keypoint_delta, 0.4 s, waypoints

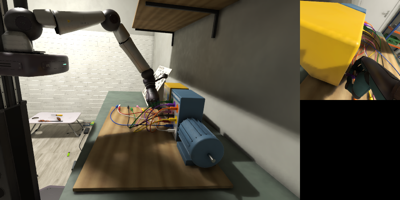R 72 297 882, 32 95 7, 2 7 -100, 0, tips 18 36 107, 19 55 109, 7 45 62, -10 44 55, -22 42 50. Base. Camera 1154, 2 26 97, 100 -6 0

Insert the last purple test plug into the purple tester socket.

R508500500499500505500500496t505530476i507473475m500500500r500500500l500500500 B500500500
